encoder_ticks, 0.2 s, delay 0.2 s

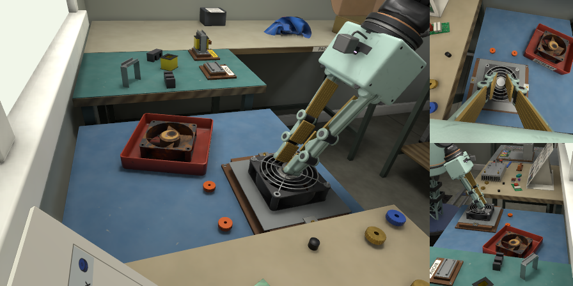R joints -36 57 107 92 23 -144, 630 594 97, -1 47 -88, 100 1 0, 28. Torso joints 162. Camera 266 866 413, 78 -25 -57, -27 -96 6
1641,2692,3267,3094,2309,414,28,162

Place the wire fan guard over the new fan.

1641,2690,3269,3096,2309,413,44,162
